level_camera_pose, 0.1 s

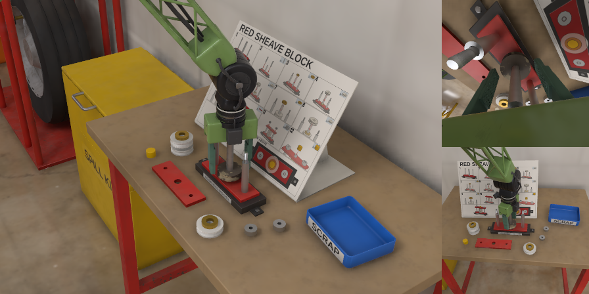R 26 801 1078, 0 100 0, 98 0 22, 71. Base. Camera 857, 0 57 82, 100 -1 0
R506700520500600500598500522071 B500500500

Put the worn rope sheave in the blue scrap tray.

R506702520500600500598500522071
